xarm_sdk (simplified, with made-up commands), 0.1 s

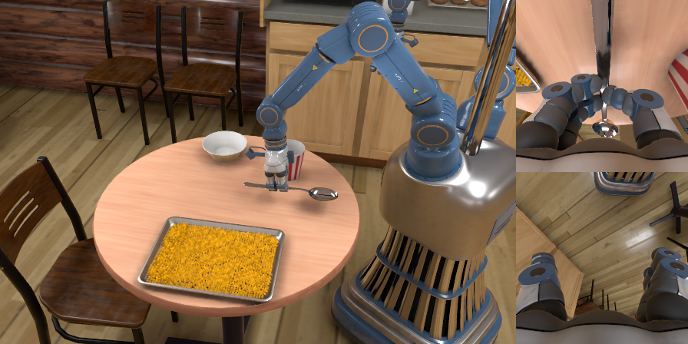R 390 -160 946, 0 0 -100, 0 100 0, 115, tips 0 -72 116, 15 70 117, -15 70 117. L 272 498 815, -18 0 -98, 51 -85 -9, 0, tips 0 12 108, 15 -9 112, -15 -9 112. Camera -472 1285 1635, 59 -56 -58, -68 -73 0
right.set_servo_cartesian([390.4, -160.3, 946.1, 180.0, -0.1, 180.0])
right.set_gripper_position(850)
right.move_thumb(0.0, -71.6, 115.7)
right.move_index(15.2, 70.5, 117.4)
right.move_middle(-15.2, 70.5, 117.4)
left.set_servo_cartesian([272.0, 497.6, 814.5, -174.6, 8.7, 31.8])
left.set_gripper_position(0)
left.move_thumb(0.0, 11.7, 108.1)
left.move_index(15.4, -8.9, 112.1)
left.move_middle(-15.0, -9.2, 112.2)

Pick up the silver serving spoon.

right.set_servo_cartesian([390.2, -160.3, 946.2, 180.0, 0.0, 180.0])
left.set_servo_cartesian([261.9, 513.4, 818.8, -176.8, 7.9, 22.5])
left.move_thumb(0.0, 9.6, 106.2)
left.move_index(15.2, -6.0, 110.4)
left.move_middle(-15.2, -6.6, 110.3)
